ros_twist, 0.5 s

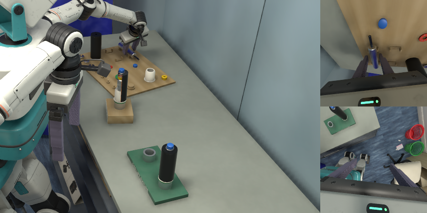R 300 -279 1152, 0 0 -100, 0 -100 0, 128. L 276 865 800, -20 50 -85, -73 -65 -21, 42. Base. Camera 557 -1138 1864, -4 83 -56, 99 12 10

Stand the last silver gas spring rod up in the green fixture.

right_twist: {linear: {x: 0.000, y: 0.000, z: 0.000}, angular: {x: 0.00, y: 0.00, z: 0.00}}
right_gripper: {position: 0.128}
left_twist: {linear: {x: 0.000, y: 0.000, z: -0.011}, angular: {x: 0.00, y: 0.00, z: 0.02}}
left_gripper: {position: 0.002}
cmd_vel: {linear: {x: 0.000, y: 0.000}, angular: {z: 0.000}}
